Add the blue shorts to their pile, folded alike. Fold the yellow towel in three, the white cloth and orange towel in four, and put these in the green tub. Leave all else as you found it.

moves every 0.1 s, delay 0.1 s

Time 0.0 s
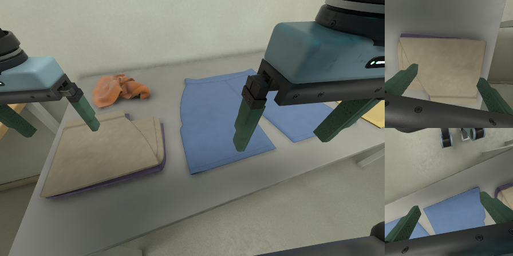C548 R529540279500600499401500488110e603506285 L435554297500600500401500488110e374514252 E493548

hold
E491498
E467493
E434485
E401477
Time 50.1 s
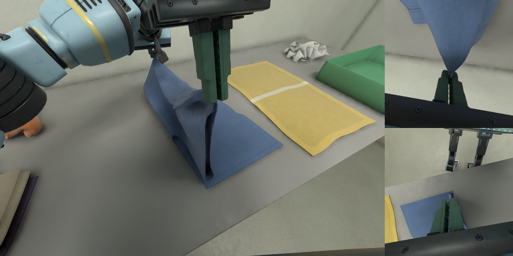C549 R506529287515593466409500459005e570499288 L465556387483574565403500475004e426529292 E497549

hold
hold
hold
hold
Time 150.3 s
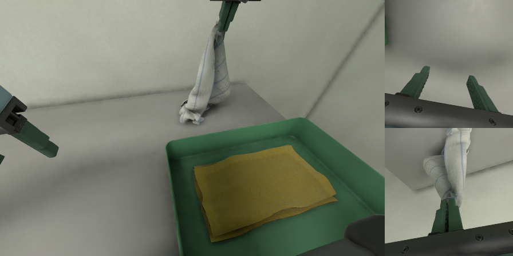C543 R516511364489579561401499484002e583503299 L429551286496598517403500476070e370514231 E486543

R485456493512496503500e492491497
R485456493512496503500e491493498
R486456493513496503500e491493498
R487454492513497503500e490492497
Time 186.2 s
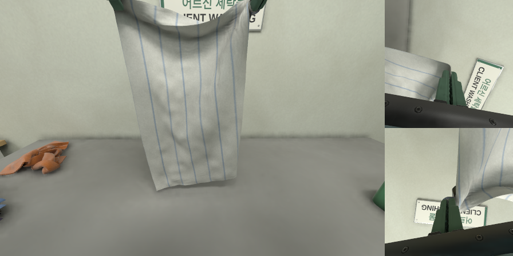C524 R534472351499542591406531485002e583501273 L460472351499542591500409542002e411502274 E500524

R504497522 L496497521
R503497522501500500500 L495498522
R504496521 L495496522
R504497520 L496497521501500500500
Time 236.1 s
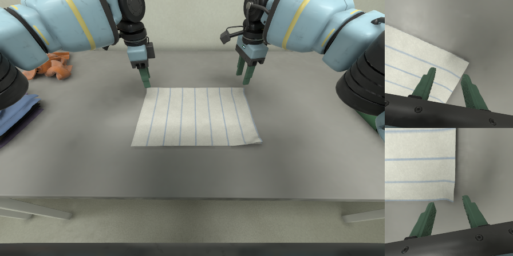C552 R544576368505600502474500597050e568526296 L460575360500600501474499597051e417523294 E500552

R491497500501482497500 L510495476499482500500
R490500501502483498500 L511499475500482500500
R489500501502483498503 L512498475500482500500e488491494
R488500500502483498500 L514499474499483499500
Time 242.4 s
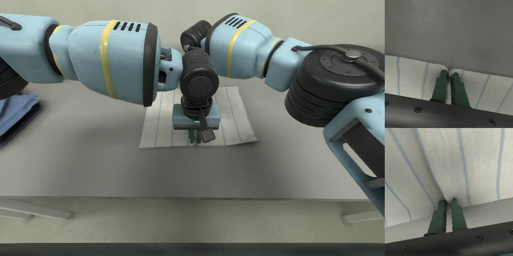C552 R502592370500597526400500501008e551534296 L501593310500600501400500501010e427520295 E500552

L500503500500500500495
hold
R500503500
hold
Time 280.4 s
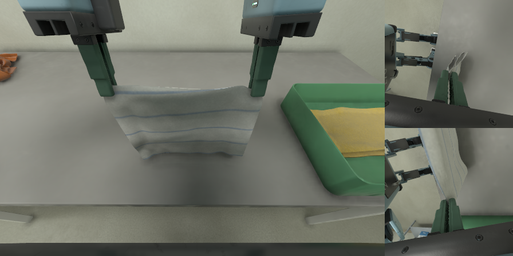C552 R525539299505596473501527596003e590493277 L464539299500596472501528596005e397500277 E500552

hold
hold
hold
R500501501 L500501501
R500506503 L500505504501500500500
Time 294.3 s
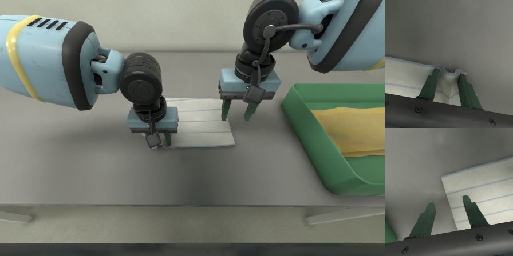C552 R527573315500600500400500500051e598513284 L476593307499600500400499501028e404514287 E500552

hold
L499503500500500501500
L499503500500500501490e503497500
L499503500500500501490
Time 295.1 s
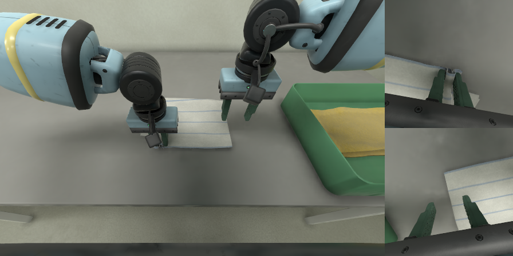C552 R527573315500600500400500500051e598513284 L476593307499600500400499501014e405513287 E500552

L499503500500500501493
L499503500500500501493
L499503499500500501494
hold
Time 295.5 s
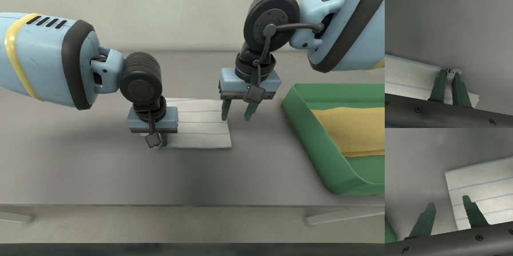C552 R527573315500600500400500500051e598513284 L476593307499600501400499501013e405513287 E500552

L499503500499500500500
hold
hold
hold
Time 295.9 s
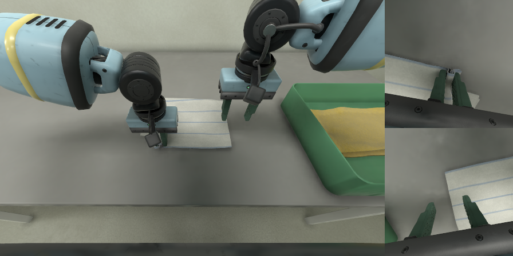C552 R527573315500600500400500500051e598513284 L476593307499600500400499501013e405513287 E500552

L499499500
L499495500
L500491500
L500487501
L500487502
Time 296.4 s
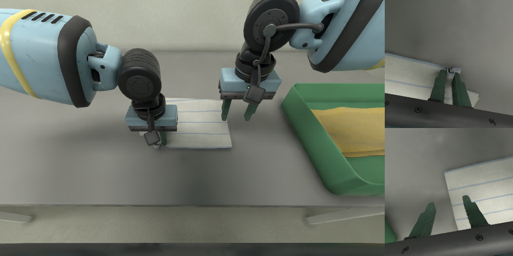C552 R527573315500600500400500500051e598513284 L475590307499600500400499501013e404511286 E500552

L500488503
L500490504
L500492505
L500494507
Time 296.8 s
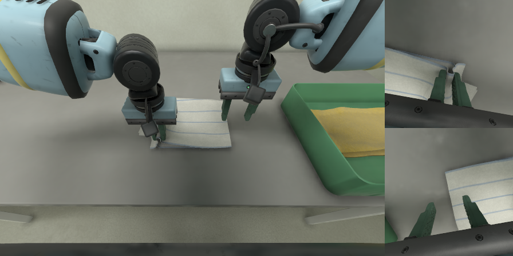C552 R527573315500600500400500500051e598513284 L475585309499600500400499501013e404510286 E500552

L500495509
L500496512
L500497513
L500498512e504498501
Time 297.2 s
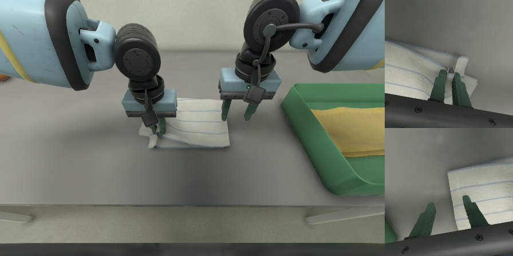C552 R527573315500600500400500500051e598513284 L475583313499600500400499500013e405510286 E500552

L501500509
L501503508
L500508507
L499511505
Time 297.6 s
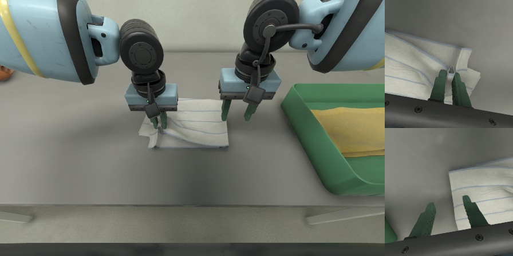C552 R527573315500600500400500500051e598513284 L476584318499600500400499501013e407511287 E500552

L500513504
L500512503
L500509502
L500505500
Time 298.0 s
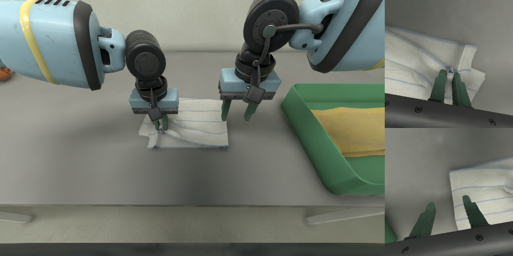C552 R527573315500600500400500500051e598513284 L475589319499600500400499501013e407514288 E500552

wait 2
L500500500
hold
L500496498
L500491496
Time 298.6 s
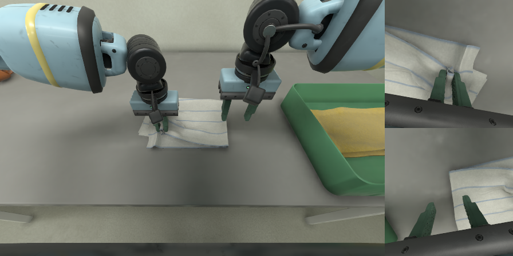C552 R527573315500600500400500500051e598513284 L476590319499600500400499501013e407514288 E500552

L501489493
L501490490
L501495487
L501499486e497495497
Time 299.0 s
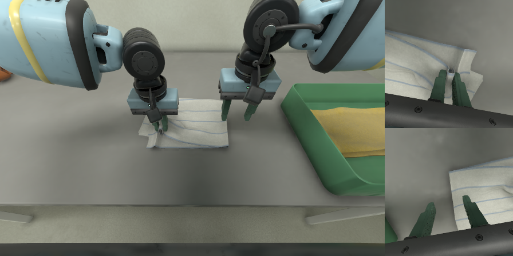C552 R527573315500600500400500500051e598513284 L476585314499600500400499501013e406512287 E500552

L501502485e497495497
L501504486e498497498
L501509489
L500512492
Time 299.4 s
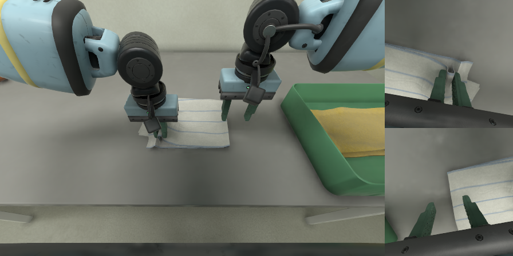C552 R527573315500600500400500500051e598513284 L476587309499600500400499501013e405510286 E500552

L500512495
L500509497
hold
L500502499
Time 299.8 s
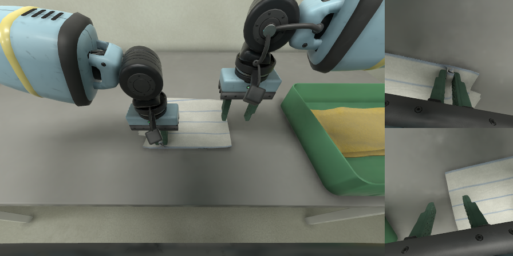C552 R527573315500600500400500500051e598513284 L476591307499600500400499501013e405512287 E500552

hold
L500500500
hold
L500500500500500499511
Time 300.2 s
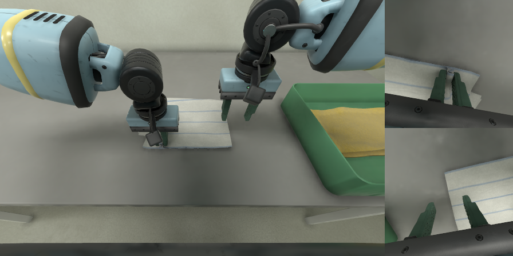C552 R527573315500600500400500500051e598513284 L476591307499600500400499501013e405512287 E500552

L499501500
L498503500500500500517
L497503500
L497501500500500500510
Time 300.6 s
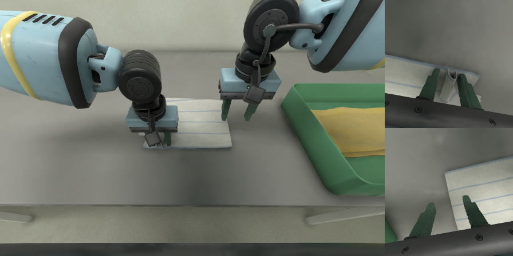C552 R527573315500600500400500500051e598513284 L475592307499600500400499501041e404513287 E500552

L496500500
L496500500500500500510
L496500500
L497500500500500500509
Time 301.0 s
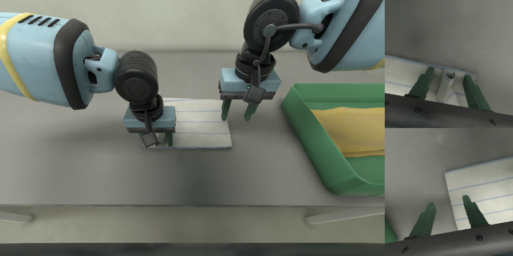C552 R527573315500600500400500500051e598513284 L474592307499600500400499501055e403513286 E500552

L497500500
L497499501
L497494501
L500487500
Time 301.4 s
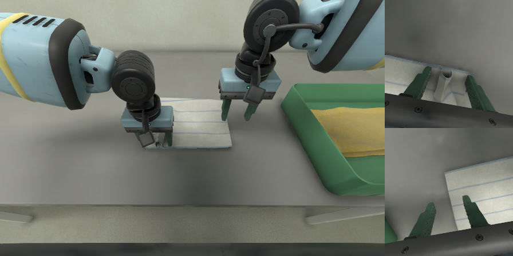C552 R527573315500600500400500500051e598513284 L473591307499600500400499501064e402513286 E500552

L509479499e507487498
L516476500e514485500
L512483500
hold
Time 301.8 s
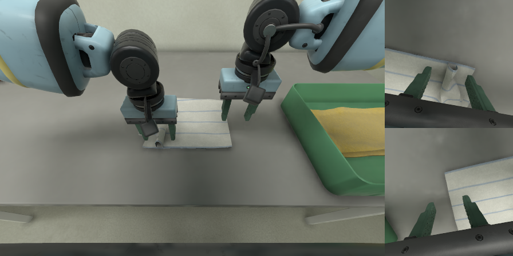C552 R527573315500600500400500500051e597513284 L477583307499600500400499501064e405508285 E500552

L500500500
hold
R500500500500501500500 L500499500
R501499500500504500500 L498496502502502500500
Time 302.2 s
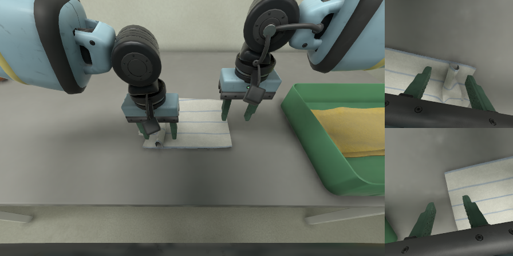C552 R527573315500600500400500502051e598513284 L477582307499600500400499501064e405508285 E500552

R501498500500509500497 L495491505504503500496
R502496500500514500500 L491486508505505499500
R502496500500517500497 L489483509506506499500
R502495500500518500500 L488482509507507499497e484498491
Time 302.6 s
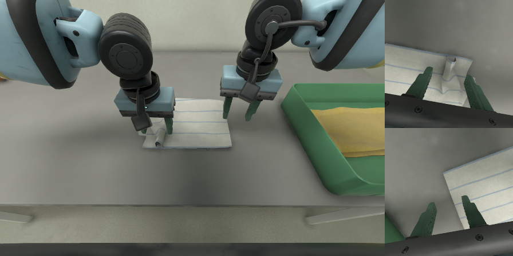C552 R528571315500600500403500523047e598512283 L473576310501600508400500509057e401506282 E500552

R502495500500519500500 L488482510507507499494e483504493
R502495500500519500500 L488482510507507499500e483505493
R502496500500518500497 L488482510507507499500e484506493
R503496500500518501500 L489482510507507499500
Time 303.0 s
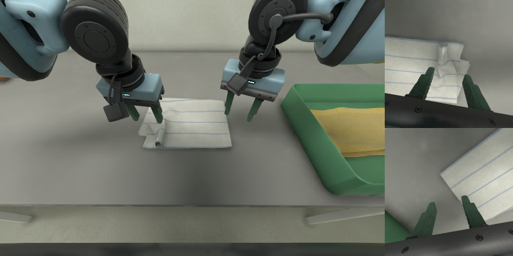C552 R529570315500600500411500546044e598510282 L469569314504598517402501518054e393508279 E500552

R503496500500518501500e501493496 L489483509507507499497e486504492
R502496500500515500500 L491485508505505499500e490503494
R501497500500510500500 L493490505504504500500
L496495503
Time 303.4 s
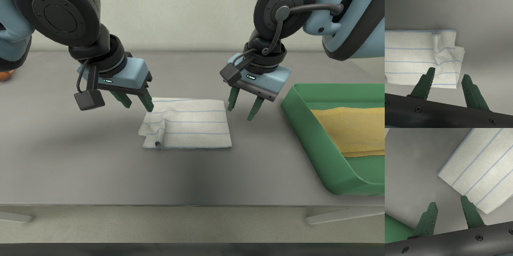C552 R530568315500600500423500564044e599508281 L465563318507597525403500526051e389509276 E500552

R501500500500501500500
hold
hold
hold
B501503500
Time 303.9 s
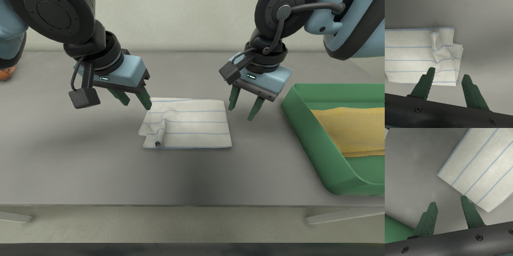C552 R530568315500600500424500565044e599508281 L465563318506597525404499527051e388509276 E500552

B501507500
B502512500
B504517499
R499500500 B505521499
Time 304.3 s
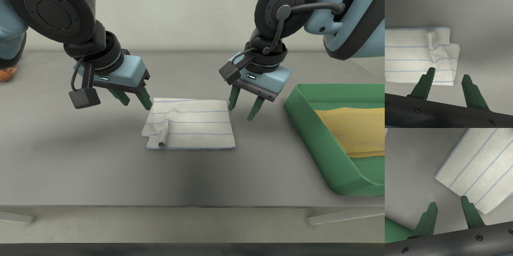C552 R530568315500600500424499565044e599508281 L465563318506597525404499527051e388509276 E500552

B506525499
B506529499
B507532499
B507534499
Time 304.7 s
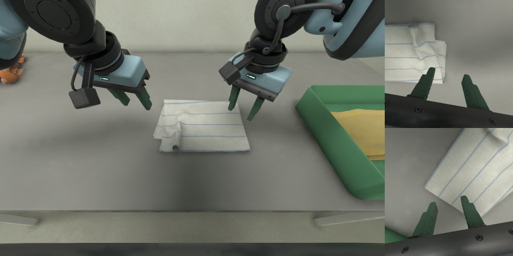C552 R530568315500600500424500565044e599508281 L465563318506597525404499527051e388509276 E500552

B508536499
B508537499
B508537499
B508537499
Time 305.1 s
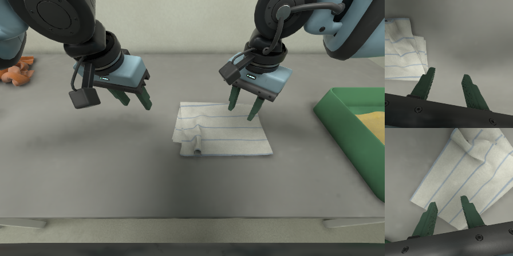C552 R530568315500600500424500565044e599508281 L465563318506597525404499527051e388509276 E500552

B508537499
B508535499
B507532499
B506529499
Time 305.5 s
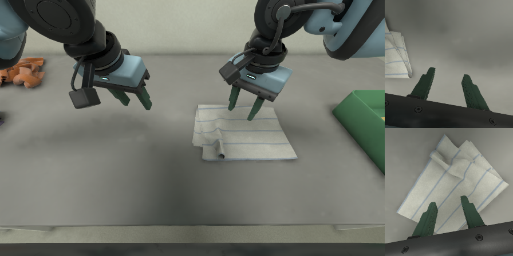C552 R530568315500600500424500565044e599508281 L465563318507597525404500527051e389509276 E500552

B506526499
B505523499
B504519499
B503514500
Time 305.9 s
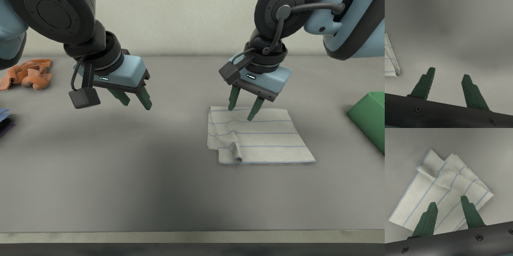C552 R530568315500600500424500565044e599508280 L465563318507597525404500527051e389509276 E500552

B502509500
hold
L501500500
hold
